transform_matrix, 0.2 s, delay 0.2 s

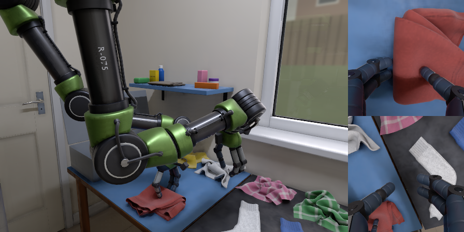R 486 -299 152, 17 0 -99, -34 -94 -6, 35, tips 0 -27 145, 12 26 146, -12 25 146. L 397 -104 30, -5 0 -100, -100 -4 5, 46, tips 0 32 145, 12 -31 147, -12 -31 147. Base. Camera -126 -588 467, 74 64 -22, 65 -76 1
right matrix: 0.925 -0.339 0.172 0.486 -0.344 -0.939 0.000 -0.299 0.161 -0.059 -0.985 0.152; gripper: 0.035; thumb: 0.000 -0.027 0.145; index: 0.012 0.026 0.146; middle: -0.012 0.025 0.146
left matrix: 0.036 -0.998 -0.049 0.397 -0.999 -0.036 0.000 -0.104 -0.001 0.049 -0.999 0.030; gripper: 0.046; thumb: 0.000 0.032 0.145; index: 0.012 -0.031 0.147; middle: -0.012 -0.031 0.147
base: 0.000 0.000 0.000

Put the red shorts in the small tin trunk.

right matrix: 0.925 -0.339 0.171 0.486 -0.344 -0.939 -0.001 -0.299 0.161 -0.058 -0.985 0.151; thumb: 0.000 -0.027 0.146
left matrix: 0.034 -0.998 -0.048 0.397 -0.999 -0.034 -0.001 -0.105 -0.001 0.048 -0.999 0.025; thumb: 0.000 0.031 0.145; index: 0.012 -0.030 0.147
